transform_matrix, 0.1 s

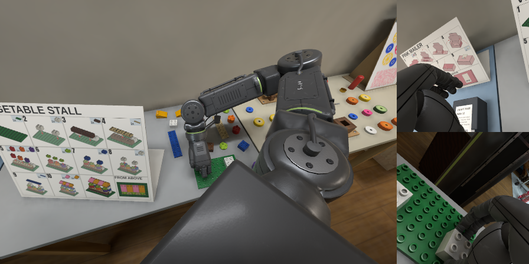R 255 -237 27, 0 1 -100, -84 54 1, 31, tips 12 15 105, 20 59 105, 5 59 105, -9 36 47, -18 35 43. L 488 329 317, 0 0 -100, -100 0 0, 81, tips 13 10 103, 18 -89 104, 3 -90 105, -11 -90 102, -24 -88 86. Base. Head -46 52. Camera 105 -55 520, 43 -45 -79, -72 -69 0
right matrix: -0.544 -0.839 0.002 0.255 -0.839 0.544 0.012 -0.237 -0.011 0.005 -1.000 0.027; gripper: 0.031; thumb: 0.012 0.015 0.105; index: 0.020 0.059 0.105; middle: 0.005 0.059 0.105; ring: -0.009 0.036 0.047; little: -0.018 0.035 0.043
left matrix: 0.001 -1.000 -0.003 0.488 -1.000 -0.001 -0.001 0.329 0.001 0.003 -1.000 0.317; gripper: 0.081; thumb: 0.013 0.010 0.103; index: 0.018 -0.089 0.104; middle: 0.003 -0.090 0.105; ring: -0.011 -0.090 0.102; little: -0.024 -0.088 0.086
base: 0.000 0.000 0.000
head: -0.808 0.902

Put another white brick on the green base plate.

right matrix: -0.544 -0.839 0.002 0.260 -0.839 0.544 0.012 -0.240 -0.011 0.005 -1.000 0.049; gripper: 0.043; thumb: 0.012 0.010 0.105; index: 0.020 0.066 0.105; middle: 0.005 0.066 0.105; ring: -0.009 0.035 0.050; little: -0.018 0.034 0.045
left matrix: 0.001 -1.000 -0.001 0.488 -1.000 -0.001 -0.001 0.329 0.001 0.001 -1.000 0.317
